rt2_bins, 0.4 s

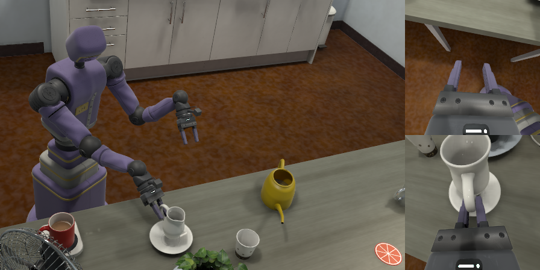R 638 -150 80, 83 -14 -54, -17 -99 0, 12. L 479 215 101, 67 -33 -67, -44 -90 0, 41. Camera 1252 -1083 1334, -38 68 -62, 80 58 15

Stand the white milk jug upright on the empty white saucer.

0 127 128 122 128 128 128 251 128 128 128 128 128 128 102
